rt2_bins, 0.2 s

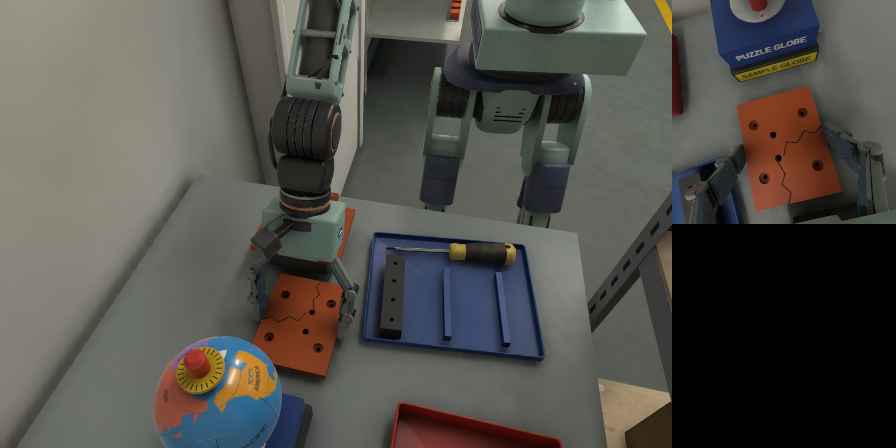R 595 -355 21, 37 -4 -93, -10 -99 1, 112. Base. Camera 902 -241 589, -65 -12 -75, -15 99 -3

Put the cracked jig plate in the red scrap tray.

0 123 136 149 128 128 128 88 128 128 128
